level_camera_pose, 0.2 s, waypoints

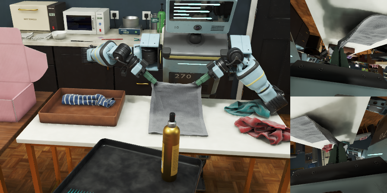R 46 534 1313, 75 66 -10, 11 2 99, 4. L 265 529 1286, -74 67 7, -10 -2 -99, 3. Base. Camera 1477, 0 43 90, 100 -1 0
R512633578575566490511502599004 L566632571426567507490498401003 B500500500

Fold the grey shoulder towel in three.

R512633578574566490511502599004 L567632571426567507490499401003
